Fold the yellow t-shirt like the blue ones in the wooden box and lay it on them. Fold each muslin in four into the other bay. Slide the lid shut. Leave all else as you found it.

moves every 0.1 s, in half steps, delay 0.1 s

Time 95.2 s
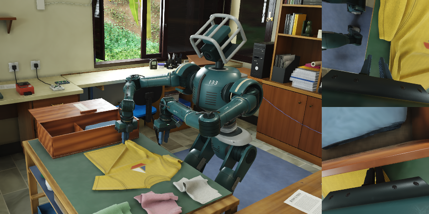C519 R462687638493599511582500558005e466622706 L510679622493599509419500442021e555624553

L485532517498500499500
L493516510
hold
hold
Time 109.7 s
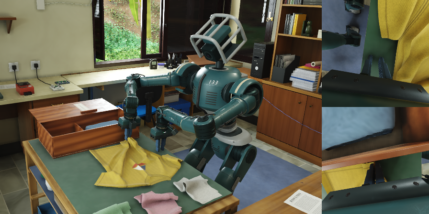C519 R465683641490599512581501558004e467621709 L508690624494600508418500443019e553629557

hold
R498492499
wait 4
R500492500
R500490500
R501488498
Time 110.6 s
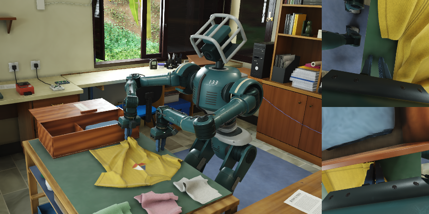C519 R465683641489599512581502558004e467621709 L508690624494600508418500443019e553629557

R501486498
R501484498
R500484500
R500482500
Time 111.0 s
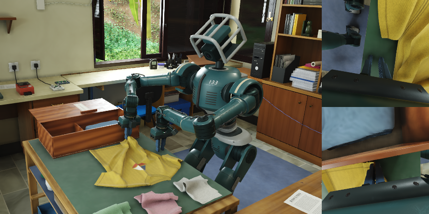C519 R465682641490599512581502558004e467620709 L508690624495600508418500443019e553629557

R501480498
R501480498500500500500
R501478498
hold
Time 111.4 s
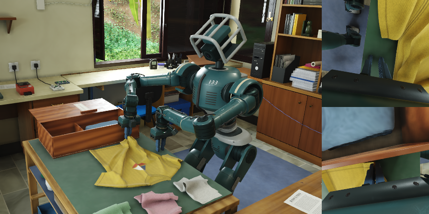C519 R465681641490599512581501558004e467620709 L508690624495600508418500443019e553629557

hold
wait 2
R503478499
R503476499
R502474496
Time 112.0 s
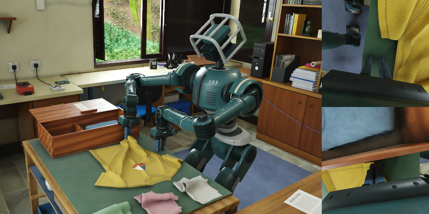C519 R465681641490599512581502558004e467620709 L508690624495600508418500443019e553629557

R502472496
R502470496 L496520498
R502468496
hold
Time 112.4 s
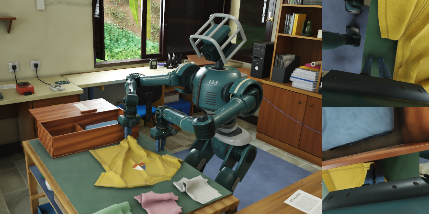C519 R465681641490599512581501558004e467620709 L508690624495600508418500443019e553629557

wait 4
R502468496
R502466496
R502464496
R502464496
R502462496
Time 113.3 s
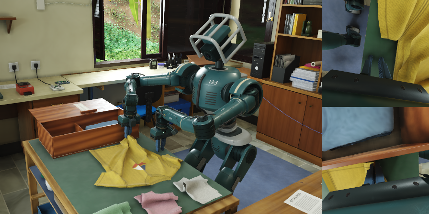C519 R465680641490599512581501558004e467620709 L508690624495600508418500443019e553629557

hold
R503462495
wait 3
R503462495
R503460495
R503458495
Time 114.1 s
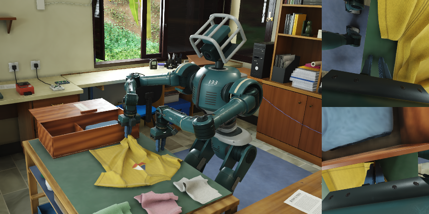C519 R465680641490599512581501558004e467620709 L508690624495600508418500443019e553629557

R501458494
R501456494
hold
hold
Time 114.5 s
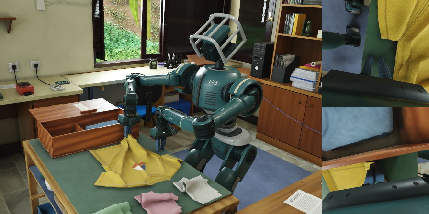C519 R465679641491599512581501558004e467619710 L508690624495600508418500443019e553629557

hold
R501460494
R501458494
R501454494
R502452492
R502452492
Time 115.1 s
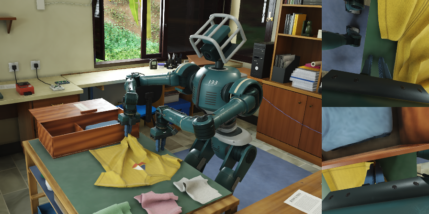C519 R465678642491599512581501558004e467619710 L508690624495600508418500443019e553629557

R500452491
hold
R502444492
hold
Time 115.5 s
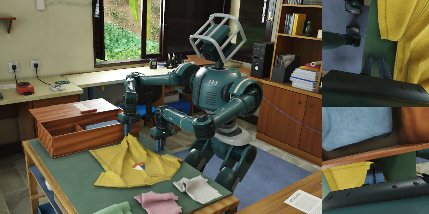C519 R465677641491599512581500558004e466619709 L508690624495600508418500443019e553629557

L498518499
R503446490
R503448490
hold
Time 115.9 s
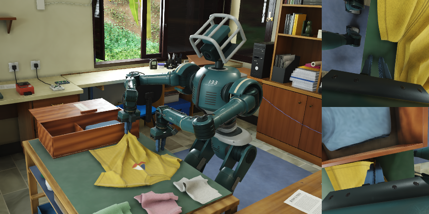C519 R464674641490599513581501558003e466618709 L508690624495600508418500443019e553629557

hold
hold
R503462490
R503460490
R503458490
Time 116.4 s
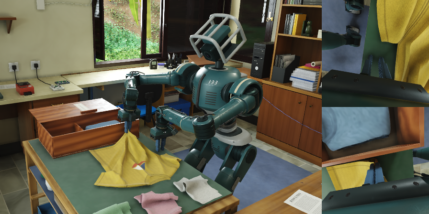C519 R465673641490599514581501558003e466617709 L508690624495600508418500443019e553629557

R504458488
hold
R503464490
R503466490
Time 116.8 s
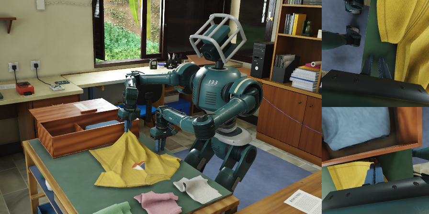C519 R465671641490599514581501558003e466616709 L508690624495600508418500443019e553629557

hold
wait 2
R503464490
R503460490
R503458490
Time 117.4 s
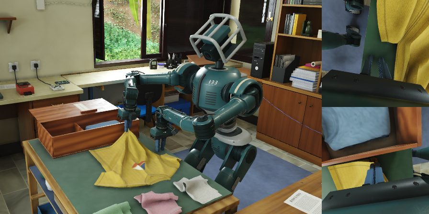C519 R464671641490599514581501558003e466616708 L508690624495600508418500443019e553629557

R503460490e499490497
R501488498e499496502
Re500504500 L498522499
Re501502503
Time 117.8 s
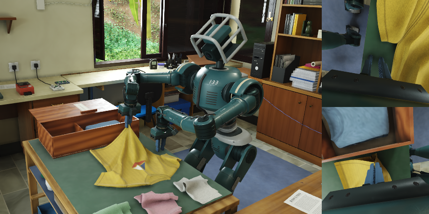C519 R465665640489599512581502558002e466615708 L508690624494600508418500443019e553629557

Re500500500
Re500500500
Re500500500
Re500500500
Re500500500
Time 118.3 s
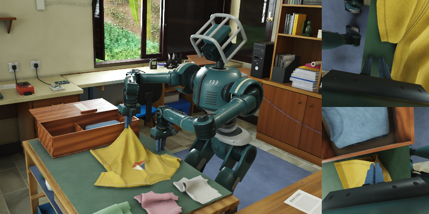C519 R465666640489599512581502558002e466615708 L508690624494599508418500443019e553629557

R495502497e500502500
R492504494e499498497
R488508489503500499500e498498490
R484510487504500500500e498502486
R482512487e499508479 L498520499
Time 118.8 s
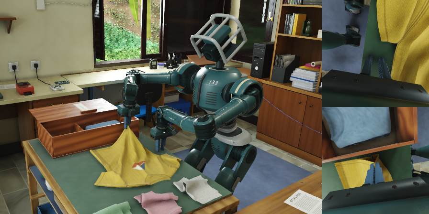C519 R463667638490599513581501558002e466615705 L508690624494600508418500443019e553629557

R479540487504502502500e499506479
R479540487504502502500
R479524487504500502500
R481516488
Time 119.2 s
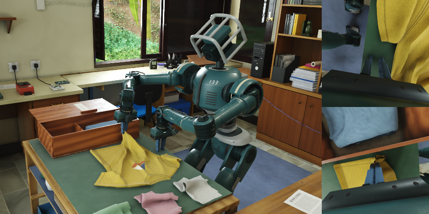C519 R460673636489598516582500557002e466616702 L508690624494599508418500443019e553629557

R481518488501500503500
R481518488501500503500
R484520487504500502500 L498522499
R483520489
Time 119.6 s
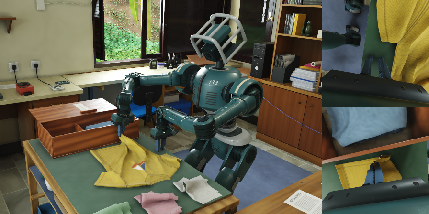C519 R456676633488598517582500558002e466618698 L508690624494599508418500443019e553629557

R483520489
R483522489501500503500
R483522489
R485522490
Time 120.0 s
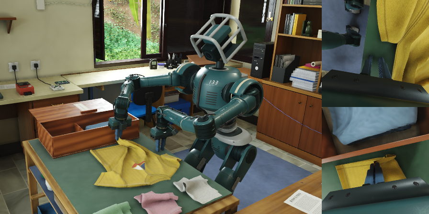C519 R453680631487597519582500557002e466619695 L508690624494599508418500443019e553629557

R488520492
R489516495502500501500
R491510495
R496506496
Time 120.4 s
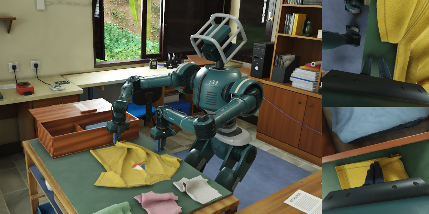C519 R450684630486597520582500557002e466621692 L508690624494599508418500443019e553629557

R498504499
hold
hold
hold
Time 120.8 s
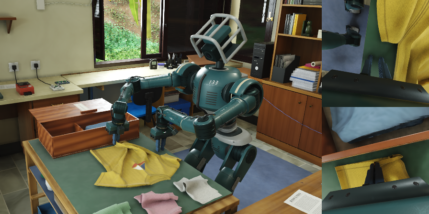C519 R450685629486597520582500557002e466621692 L508690624494599508418500443019e553629557

R495500497
R492500494
R490502493
R492502494
R491502495
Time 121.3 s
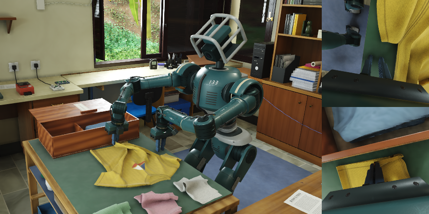C519 R449685628486597520582500557002e467621691 L508690624494599508418500443019e553629557

R491502495
R490502493
R490502493
R492502494
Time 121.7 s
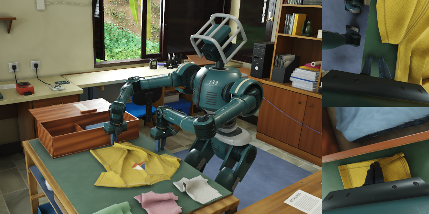C519 R448685627486597520582500557002e467621690 L508690624494599508418500443019e553629557

R491502495
R489502495
R489502495
R492502494
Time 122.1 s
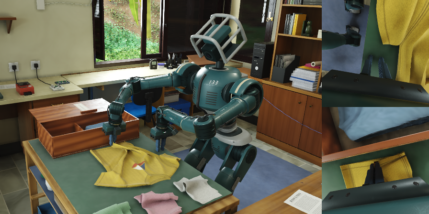C519 R446685626487597520582499557002e467621688 L508690624494599508418500443019e553629557

R490502493
R490502493
R490502493
R490502493
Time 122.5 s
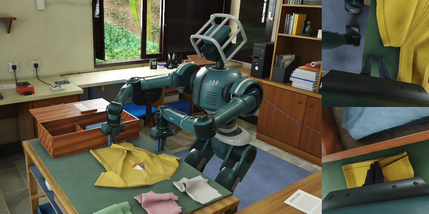C519 R445685625487597520582499557002e467621687 L508690624494599508418500443019e553629557

R488502492
R488502492
R488502492
R488502492
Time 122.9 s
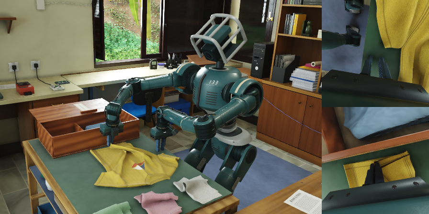C519 R444685624487597520582499557002e467621685 L508690624494599508418500443019e553629557

R488502492
R487502491
R487500491
R488500489
